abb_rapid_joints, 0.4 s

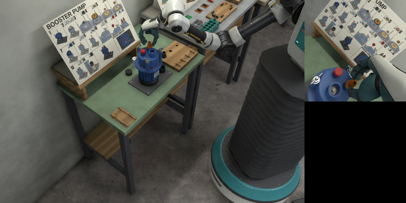R joints 45 13 89 -11 -99 33, 587 -380 1006, 4 1 -100, 73 -68 3, 25, tips 15 27 124, 24 67 125, 6 67 126, -10 41 62, -22 40 56. Torso joints 333. Base. Camera 933 649 1898, -21 -60 -77, -94 33 0
MoveAbsJ [44.5,12.8,89.5,-11.3,-99.0,32.6], vmax, fine, tool0;
g_MoveTo 25.0;
Set_thumb [15.2,26.9,124.5];
Set_index [24.0,66.7,125.4];
Set_middle [5.9,67.0,125.6];
Set_ring [-10.2,41.2,62.3];
Set_little [-21.6,39.9,56.3];
Set_torso [332.6];
Set_base [0.0,0.0,0.0];

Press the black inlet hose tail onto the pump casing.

MoveAbsJ [31.9,19.8,102.1,-7.2,-93.3,37.4], vmax, fine, tool0;
g_MoveTo 24.6;
Set_index [24.4,67.1,125.2];
Set_ring [-10.2,41.0,65.1];
Set_little [-21.6,39.7,58.0];
Set_base [0.0,0.1,0.0];
